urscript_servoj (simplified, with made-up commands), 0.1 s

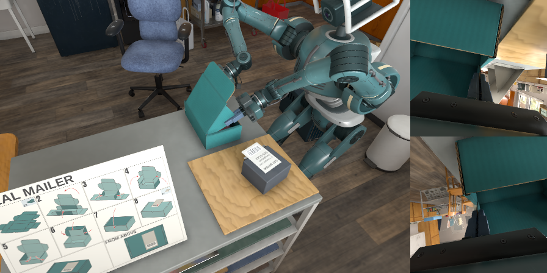R joints 118 46 -127 134 -156 70 107, 504 -173 108, 89 2 -45, -3 100 -3, 2. L joints 129 8 -133 123 -140 69 131, 507 40 110, 89 -4 -45, 5 100 2, 2. Torso joints 257. Base. Camera 874 643 757, -29 -63 -72, -91 41 0
right: servoj([2.0567, 0.8100, -2.2250, 2.3367, -2.7178, 1.2287, 1.8619])
right: rq_move(250)
left: servoj([2.2520, 0.1442, -2.3205, 2.1399, -2.4359, 1.1959, 2.2899])
left: rq_move(250)
set_torso([0.257])
set_base([0.000, 0.000, 0.0000])

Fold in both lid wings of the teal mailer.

right: servoj([2.0589, 0.8095, -2.2224, 2.3335, -2.7151, 1.2183, 1.8548])
right: rq_move(222)
left: servoj([2.2490, 0.1420, -2.3217, 2.1372, -2.4442, 1.1880, 2.2872])
left: rq_move(254)
